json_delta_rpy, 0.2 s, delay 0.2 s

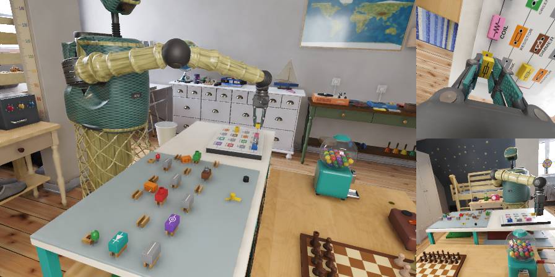R 723 399 86, 1 0 -100, -90 -43 -1, 22. Base. Camera 1306 -755 441, -59 73 -34, 77 64 5

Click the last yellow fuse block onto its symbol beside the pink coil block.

{"arm": {"position": {"x": 0.2, "y": -0.5, "z": 0.0}, "grip": 0.00}}
